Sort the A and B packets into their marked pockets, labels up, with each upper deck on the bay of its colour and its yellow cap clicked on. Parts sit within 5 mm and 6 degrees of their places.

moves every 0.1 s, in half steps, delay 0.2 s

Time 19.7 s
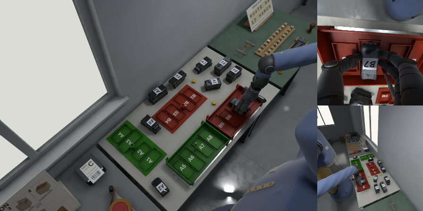C557 R609844459487599501431492428047t500465676i515535678m485534678e718715458

Rt500505499i500496499m500496499
R499500499t500501500i500499500m500499500
Rt500498500i500502500m500501500
Rt500497500i500503500m500503500
Rt500496500
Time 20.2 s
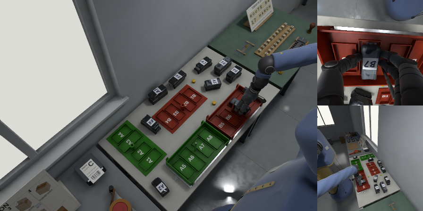C557 R609844459487599502431492428049t500465676i515536678m485536678e717715458

hold
Rt500496501
R499496499t500492501i500503500m500503500
R500486500t500490501i500504500
R501470499t500489501i500503500m500503500
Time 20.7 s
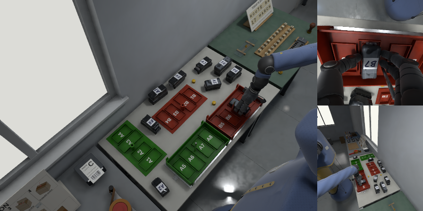C557 R609845459487599501431492428051t500464676i515538678m485538678e717715458

R500442497t500493501
R500418497t500500501
R499408499501498499500t500503500
R497414506501494499500
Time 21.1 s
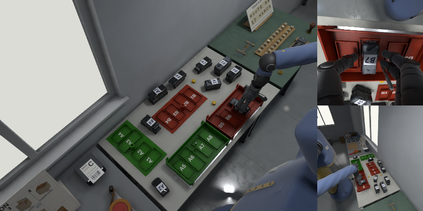C557 R609836460486599501431492428065t500454677i515541678m485541678e721713456

R494426520500488497500
R490440535499482496500e494478506
R486454554499472496500e482476513
R483464571501462496500e468480518
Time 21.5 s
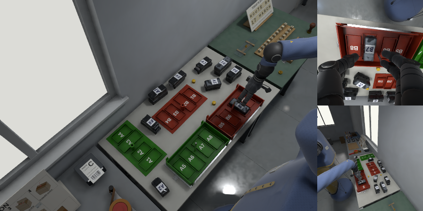C557 R608819463487599501436492423062t500457677i515541678m485541678e722709455

R478478591501452496500e453482527
R473488606503444494500e444478534
R473498612503442494500
R475506610503440494500
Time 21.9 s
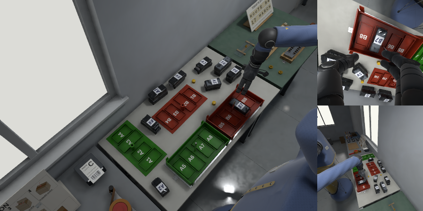C557 R605813478489599498458493409062t500457677i515541678m485541678e716705459

R475514610506440494500
R472516610507442496500e419486536
R472518610507442496500e415486534
R475520608508442497500e415494531
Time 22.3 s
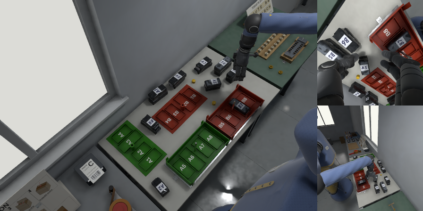C557 R599815506495600495508495400062t500457677i515541678m485541678e695700470

R476524609508442497500e415500529
R476526603507444499500e415506526
R479528589507452499500e424506520
R485530567507464499500
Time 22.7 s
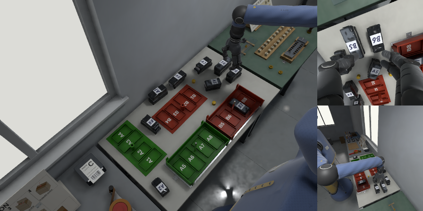C557 R593820531499600497550498413062t500457677i515541678m485541678e676699476

R492524537506478500500
R497518514504490501500
R501508501
R500500497503500500500
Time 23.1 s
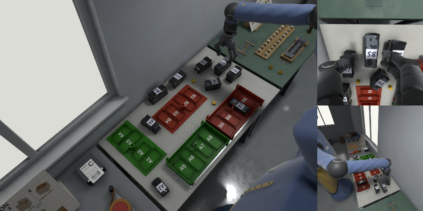C557 R590827544500600499569499428062t500457677i515541678m485541678e667700478

R499498496
hold
hold
hold
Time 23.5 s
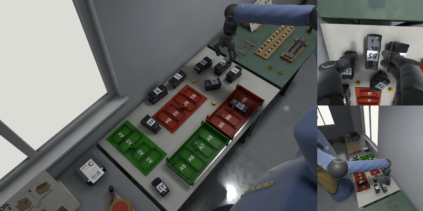C557 R590828544500600500569500428062t500457677i515541678m485541678e667700478

R500490497500504500500
R500482497500510500500
R500482497500524500500
R500488494500542500500
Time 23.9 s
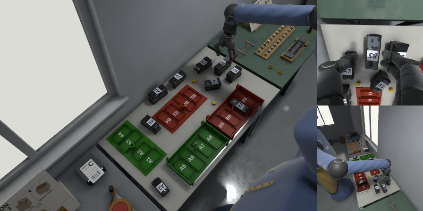C557 R590827545500600500568500426062t500457677i515541678m485541678e667700478

R500492494500560500500
R499492496500574500500
R501492496500578500500e499512501
R503492494500580500500
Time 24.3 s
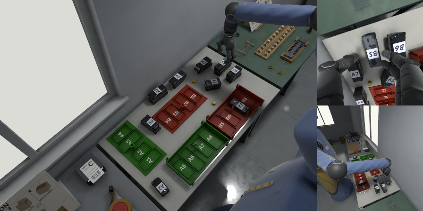C557 R590825544499600500530500404062t500457677i515541678m485541678e669703478

R500490494500578500500
R500494494500580500500
R500494494500580500500
R500494494500580500500e493496501
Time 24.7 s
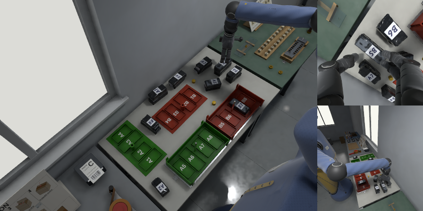C557 R591824544500600500477500403062t500457677i515541678m485541678e671704478

R500492494500578500500
R499490496500578500500e493502501
R501496496500578500500e493506501
R501494496500578500500e493496501
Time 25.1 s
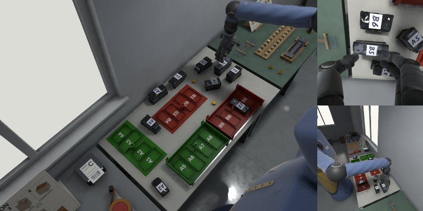C557 R591823543500600500420500440062t500457677i515541678m485541678e671705477

R500496494500580500500
R500496494500580500500
R501500496500578500500e496508501
R501500496500578500500e490492501
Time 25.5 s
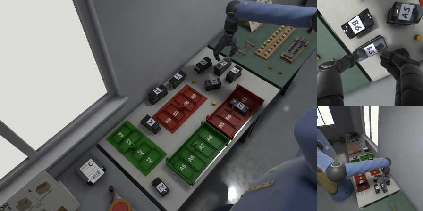C557 R591823543500600500401500488062t500457677i515541678m485541678e671704477

R500500494500578500500
R500504494500576500500
R501508496500564500500e499518501
R501510496500548500500e492514503
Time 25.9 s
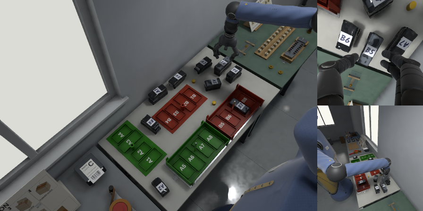C557 R591824542500600500415500553062t500457677i515541678m485541678e672706477

R499512496500530500500e492512503
R499512496501516501500e496514501
R499506496
hold
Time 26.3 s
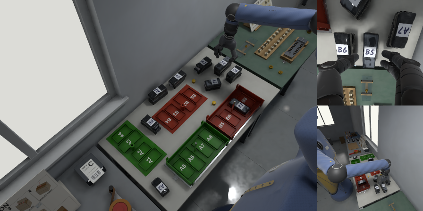C557 R591828542500600500432500573062t500457677i515541678m485541678e672708478

R500496497500500500500
R500496497
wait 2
R500504497
R501512496
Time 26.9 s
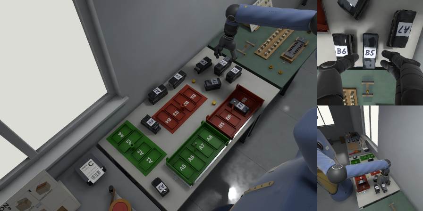C557 R591828542500600500432500573062t500457677i515541678m485541678e672708478

R501520496
R503524497
R501526496
R500524497t500505500i500495500m500496500
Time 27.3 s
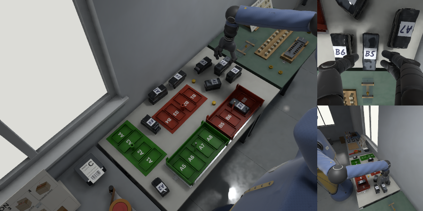C557 R591831542500600500432500573062t500457677i515541678m485541678e672710478

R500516497m500495500
R500510497t500506500i500495500m500495500
R500504497t500506500i500494500m500495500
R500500497t500502500i500499500m500499500
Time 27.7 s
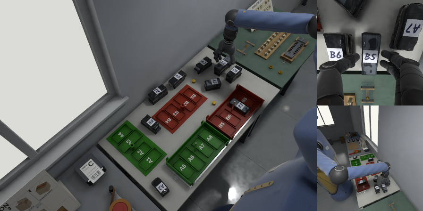C557 R592837542500600500432500573054t500461677i515538678m485538678e671713478

R500500497t500504499i500497499m500497499
R500498497t500508498i500494499m500494499
R500484497500498500500t500510497i500492498m500493498
R500466494500496500500m500493499
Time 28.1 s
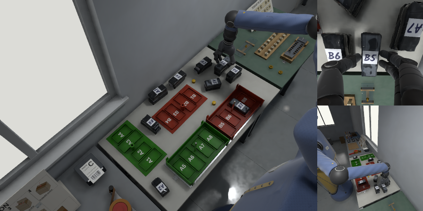C557 R592838542500600500432500573050t500464677i515536678m485536678e671713478

R499444484499484499500t500510498i500492499m500492499e503474500
R497428472499470499500e506462497
R494428460500454497500
R494442449499440496500i500492498
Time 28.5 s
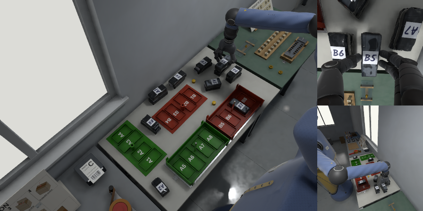C557 R592832541500600500428500569047t500465676i515535678m485535678e672710478

R493454442497428494500
R491464438497422494500e503474497
R491472435499420496500t500509498i500493498m500493498e503476497
R491478432499418496500e503480497
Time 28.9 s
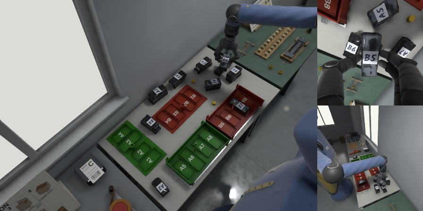C557 R590819531502600500405502531047t500465677i515534678m485535678e676702476

R491484432500420494500e503486497
R491486435500422494500e503486497
R491490435500420494500
R491492435501420496500t500510498i500492499m500492499
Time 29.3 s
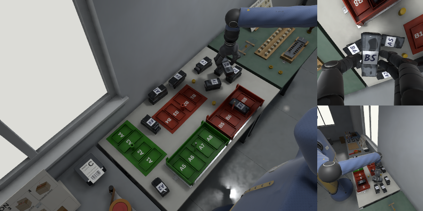C557 R588815517505600503405506470047t500465677i515534678m485535678e678697475

R493494434501420496500
R493494434503420497500e517494494
R493496434501420499500i500492498e521492493
R493496434501420499500e521496493
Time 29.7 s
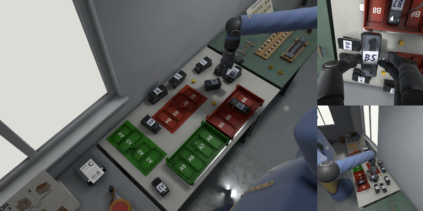C557 R586814501505599509446510416047t500465677i515535678m485535678e682694474

R493496434504420499500t500508498i500493498m500493498e524504493
R493496434504420499500e524508493
R493498434503420500500e533506490
R493496434501420501500m500494499e534506489
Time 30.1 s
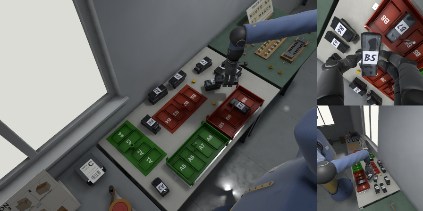C557 R584814487500599513504513401047t500465677i515534678m485535678e686694472

R494496435501420501500e537512489
R493496436503420503500t500510498m500493499e534514489
R493500436503420503500e534514489
R493500436501420504500e530512487
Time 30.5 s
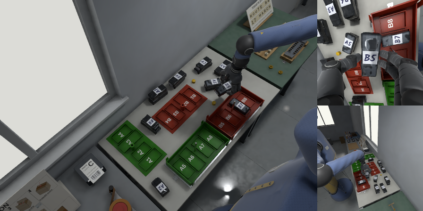C557 R583814473491599513561516422048t500465677i515534678m485535678e692695470

R493502436500420503500e534512489
R493504436500420503500e528516491
R494510435499418504500e521518493
R493514436499420504500e511514497
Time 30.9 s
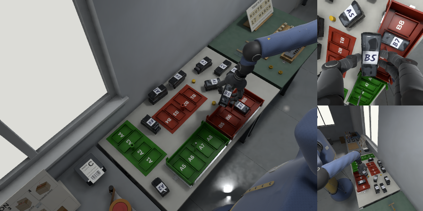C557 R581815461483598507592518465047t500465677i515535678m485535678e696696469

R493522436499418504500e501514501
R491528438499420504500t500508498e492514506
R493536445497430503500e482518510
R494546452497438503500e473520513
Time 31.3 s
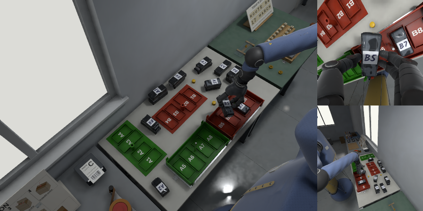C557 R579819446480598494592521532047t500465677i515535678m485535678e694699469

R494556463497454503500e470526513
R497562475499470501500e475532511
R499548484499484501500e489534506
R500528494e503530500
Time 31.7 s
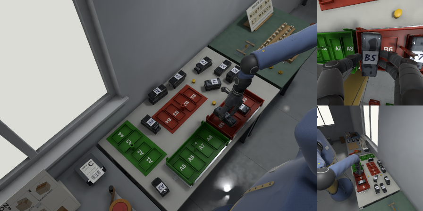C557 R578829437482597485573523564047t500465677i515535678m485535678e688702472

R500510497
R500502497500500500500
hold
R500496497
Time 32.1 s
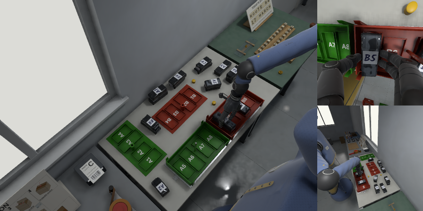C557 R578837435483597483568524569047t500465677i515535678m485535678e686707473

hold
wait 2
R500500497
R501506496500502500500
R501508496
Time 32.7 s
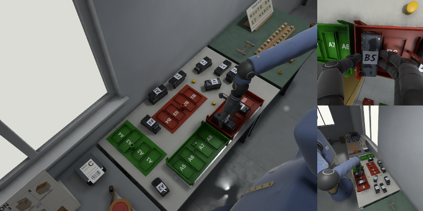C557 R578837435483597483568524569047t500465677i515535678m485535678e686707473

R500508497
R500508497
R500508497
R500506497
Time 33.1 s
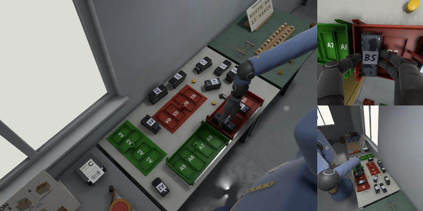C557 R578840435483597483568524569047t500465677i515535678m485535678e686709474

R500506497
hold
hold
hold
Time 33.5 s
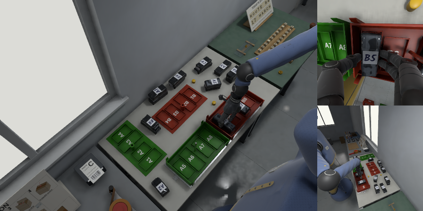C557 R578842435483597483568524569047t500465677i515535678m485535678e685710474

R500496500t500504499i500496499m500496499
R500494500500502500500t500500501i500499500m500499500
R500492500t500499500i500502500m500502500
Rt500498500i500503500m500503500
R500496497t500498499i500503500m500503500
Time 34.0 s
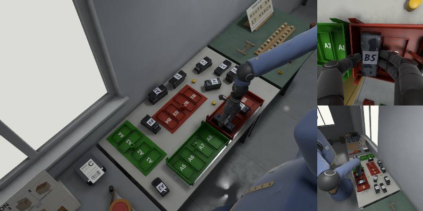C557 R578842436483597483569524568049t500463677i515535678m485535678e686709474

Rt500497500
Rt500498500
hold
R500496497
